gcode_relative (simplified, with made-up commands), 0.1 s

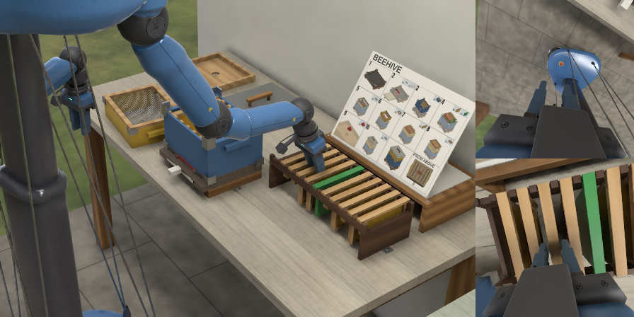R 636 -334 134, 32 -9 -94, -27 -96 0, 28. L 216 226 237, 0 1 -100, 0 -100 -1, 32. Base. Camera -972 -1356 1381, 65 53 -54, 64 -77 1

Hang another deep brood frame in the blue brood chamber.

T1 G91 G1 X0.0 Y-0.1 Z-1.2
